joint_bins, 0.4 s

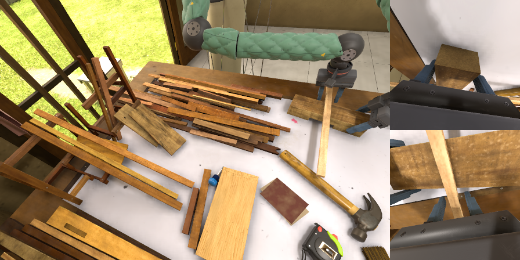R joints 42 22 -62 85 44 -82 -80, 792 -25 47, 11 9 -99, -73 -67 -14, 46. L joints 62 0 -77 26 -90 85 -125, 915 -21 30, -39 -27 -88, 57 -82 0, 81. Torso joints 864. Camera 1127 -655 623, -60 13 -79, 37 92 -13

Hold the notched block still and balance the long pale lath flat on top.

131 132 130 139 131 119 132 106 128 128 128 128 128 128 128 255 128
